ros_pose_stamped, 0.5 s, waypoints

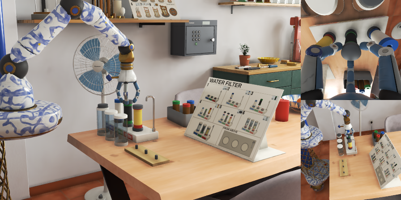R 497 229 159, 1 0 -100, 3 100 0, 47, tips 0 -30 146, 27 16 146, -28 16 146. Base. Camera 671 -1497 519, -4 98 -20, 100 4 0
pose: {position: {x: 0.4973, y: 0.2285, z: 0.1592}, orientation: {x: 0.013, y: 1.000, z: -0.001, w: 0.003}}
gripper: {position: 0.0465}
thumb: {thumb_x: 0.0000, thumb_y: -0.0302, thumb_z: 0.1458}
index: {index_x: 0.0270, index_y: 0.0157, index_z: 0.1460}
middle: {middle_x: -0.0285, middle_y: 0.0155, middle_z: 0.1462}
base: {forward: 0.0000, left: 0.0000, turn_left: 0.000}

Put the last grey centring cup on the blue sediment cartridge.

pose: {position: {x: 0.4687, y: 0.2223, z: 0.1978}, orientation: {x: 0.005, y: 1.000, z: -0.001, w: 0.004}}
gripper: {position: 0.0572}
thumb: {thumb_x: 0.0000, thumb_y: -0.0369, thumb_z: 0.1459}
index: {index_x: 0.0310, index_y: 0.0177, index_z: 0.1459}
middle: {middle_x: -0.0322, middle_y: 0.0184, middle_z: 0.1462}
base: {forward: 0.0000, left: -0.0002, turn_left: 0.000}
